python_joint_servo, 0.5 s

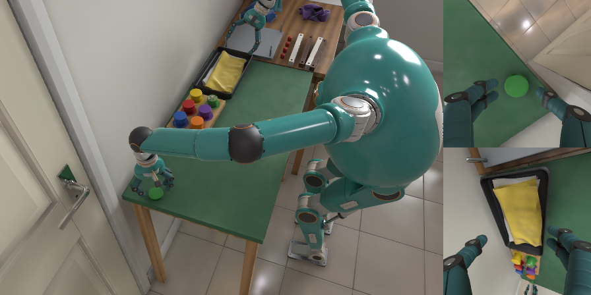R joints 110 98 -85 118 97 -49 -131, 533 -271 137, 40 32 -86, -92 14 -38, 100, tips 0 -59 146, 12 58 147, -12 57 147. L joints 117 76 -113 65 -63 69 51, 587 460 41, -1 0 -100, 71 70 -1, 61, tips 0 39 145, 12 -39 147, -12 -39 147. Torso joints 388. Base. Camera 181 1010 1009, 21 -62 -76, -94 -33 1
right.servo_j([1.914, 1.713, -1.477, 2.056, 1.700, -0.856, -2.289])
right.gripper.move(0.100)
right.move_thumb(0.000, -0.059, 0.146)
right.move_index(0.012, 0.058, 0.147)
right.move_middle(-0.012, 0.057, 0.147)
left.servo_j([2.045, 1.332, -1.980, 1.142, -1.104, 1.210, 0.887])
left.gripper.move(0.061)
left.move_thumb(0.000, 0.039, 0.145)
left.move_index(0.012, -0.039, 0.147)
left.move_middle(-0.012, -0.039, 0.147)
torso.move(0.388)
base.move(0.000, 0.000, 0.000)

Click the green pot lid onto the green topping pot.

right.move_middle(-0.012, 0.058, 0.147)
left.servo_j([2.037, 1.327, -1.980, 1.144, -1.106, 1.198, 0.892])
left.gripper.move(0.062)
left.move_middle(-0.012, -0.038, 0.147)
